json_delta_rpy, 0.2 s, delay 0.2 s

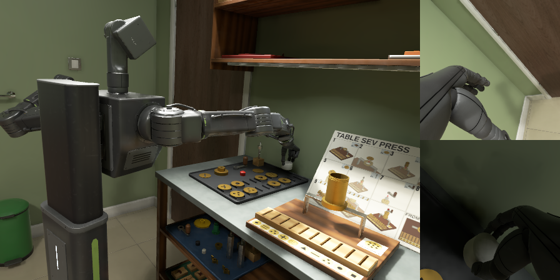R 736 -311 912, 0 0 -100, 98 -17 0, 41, tips 13 12 104, 20 65 105, 5 66 105, -9 36 47, -18 36 43. L 294 609 1079, 31 14 -94, -85 -40 -34, 81, tips 13 10 103, 18 -89 104, 3 -90 105, -11 -90 102, -24 -88 86. Base. Camera -476 -766 1304, 78 58 -24, 61 -79 6

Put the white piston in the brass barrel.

{"right": {"position": {"x": -41.4, "y": 10.8, "z": 5.4}, "grip": 0.34}}
